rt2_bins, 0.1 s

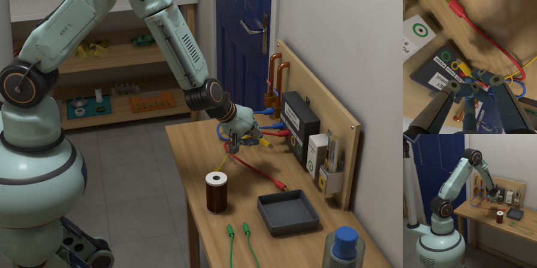R 533 -181 112, 67 13 -73, -37 91 -17, 14, tips 0 26 111, 11 6 149, -7 3 148. Base. Camera -37 -1307 920, 28 80 -53, 93 -35 -3

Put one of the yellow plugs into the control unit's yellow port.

0 132 128 125 136 114 144 255 128 128 128 128 128 128 128 128 128 128 128 128
